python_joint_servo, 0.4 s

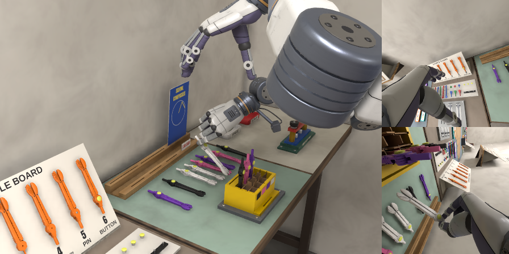R joints 10 44 -11 106 56 -47 -70, 592 -307 137, 68 -22 -70, 33 94 2, 0, tips 15 38 124, 16 58 126, 6 45 64, -10 42 57, -22 42 52. L joints 102 23 -74 106 69 -101 78, 523 20 432, 0 0 -100, -100 0 0, 96, tips 15 12 123, 21 -106 124, 4 -106 125, -13 -107 122, -28 -104 102. Torso joints 760. Base. Camera 444 787 643, 15 -91 -39, -98 -18 4
right.servo_j([0.181, 0.762, -0.192, 1.846, 0.980, -0.829, -1.222])
right.gripper.move(0.000)
right.move_thumb(0.015, 0.038, 0.124)
right.move_index(0.016, 0.058, 0.126)
right.move_middle(0.006, 0.045, 0.064)
right.move_ring(-0.010, 0.042, 0.057)
right.move_little(-0.022, 0.042, 0.052)
left.servo_j([1.783, 0.398, -1.297, 1.843, 1.210, -1.761, 1.357])
left.gripper.move(0.096)
left.move_thumb(0.015, 0.012, 0.123)
left.move_index(0.021, -0.106, 0.124)
left.move_middle(0.004, -0.106, 0.125)
left.move_ring(-0.013, -0.107, 0.122)
left.move_little(-0.028, -0.104, 0.102)
torso.move(0.760)
base.move(0.000, 0.000, 0.000)

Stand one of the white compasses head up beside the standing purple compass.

right.servo_j([-0.226, 0.765, 0.042, 2.171, 0.765, -0.569, -1.256])
right.move_thumb(0.016, 0.045, 0.122)
right.move_index(0.017, 0.050, 0.123)
right.move_little(-0.021, 0.041, 0.052)
left.servo_j([1.783, 0.398, -1.297, 1.844, 1.209, -1.762, 1.358])
